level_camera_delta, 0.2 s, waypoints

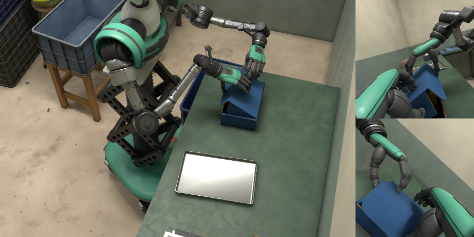R 209 1429 1351, 23 97 -2, 97 -23 -7, 83, tips 15 -3 124, 21 94 125, 4 94 125, -12 94 122, -28 96 107. L 255 1436 1444, -42 79 -45, -6 47 88, 49, tips 15 -15 124, 21 -79 125, 4 -80 126, -12 -80 121, -27 -82 109. Base. Camera 2409, -2 77 64, 100 3 0

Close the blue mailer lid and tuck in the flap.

R512508496499502496486t499504500i500500500m500500500r500500500l500500500 L499500501t500500500i500500501r500500500l500500500 B500500500
